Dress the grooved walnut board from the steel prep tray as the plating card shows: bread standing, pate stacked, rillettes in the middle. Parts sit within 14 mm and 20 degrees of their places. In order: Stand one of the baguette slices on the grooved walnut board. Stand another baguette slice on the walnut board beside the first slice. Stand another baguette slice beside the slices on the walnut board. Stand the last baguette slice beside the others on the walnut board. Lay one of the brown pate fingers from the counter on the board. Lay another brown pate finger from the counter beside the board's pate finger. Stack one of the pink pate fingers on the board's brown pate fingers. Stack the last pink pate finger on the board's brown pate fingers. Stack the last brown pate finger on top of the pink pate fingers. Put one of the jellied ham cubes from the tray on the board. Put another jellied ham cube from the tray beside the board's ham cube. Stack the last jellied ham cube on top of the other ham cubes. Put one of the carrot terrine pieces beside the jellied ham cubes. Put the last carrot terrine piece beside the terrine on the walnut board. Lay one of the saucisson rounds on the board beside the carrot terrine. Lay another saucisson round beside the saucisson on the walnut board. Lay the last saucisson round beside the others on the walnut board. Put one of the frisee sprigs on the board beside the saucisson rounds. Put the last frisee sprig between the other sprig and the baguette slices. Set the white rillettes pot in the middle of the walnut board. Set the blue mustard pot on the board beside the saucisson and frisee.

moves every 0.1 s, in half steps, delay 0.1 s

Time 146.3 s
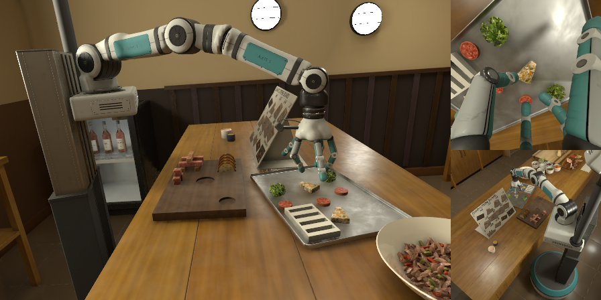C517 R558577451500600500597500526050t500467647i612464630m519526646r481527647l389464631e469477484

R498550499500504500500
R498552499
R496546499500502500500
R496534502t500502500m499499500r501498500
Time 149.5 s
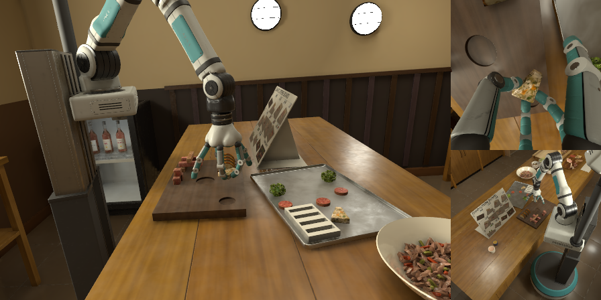C517 R491576449501600500533500406030t500477646i592470644m514519646r486518647l410471645e442431481

R405500499502558501500
R410502500500554503500
R414504500499552502500
R420508499500550500500
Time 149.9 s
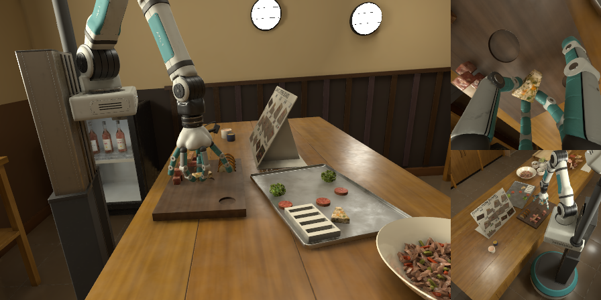C517 R471577449500600500490500400030t500477646i591470645m514519646r486518647l411471645e433425479

R425512498500546500500
R435518498499538502500
R448528500499530502500t500506497m496495497r505496498
R470534501500518500500t500502499m498498499r502499499
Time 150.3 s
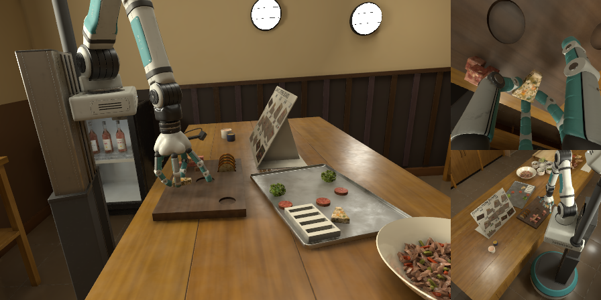C517 R455580448500600500458500409030t500477646i591470645m514519646r486518647l411471645e428423476

R490534500t500499500m500501500r499500500
R497522500
R499508502t500499500m500501500r500501500
R500500500500500500500m501501500r500501500
